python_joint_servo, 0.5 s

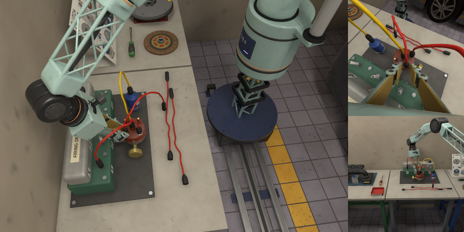R joints -20 64 63 2 79 11, 831 304 145, -42 -12 -90, -15 99 -6, 30. Torso joints 221. Base. Camera 809 826 991, -19 -51 -84, -94 34 0
arm.servo_j([-0.348, 1.112, 1.106, 0.037, 1.377, 0.193])
arm.gripper.move(0.030)
torso.move(0.221)
base.move(0.000, 0.000, 0.000)

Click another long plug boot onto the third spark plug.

arm.servo_j([-0.410, 0.974, 1.131, -0.136, 1.377, 0.144])
arm.gripper.move(0.033)
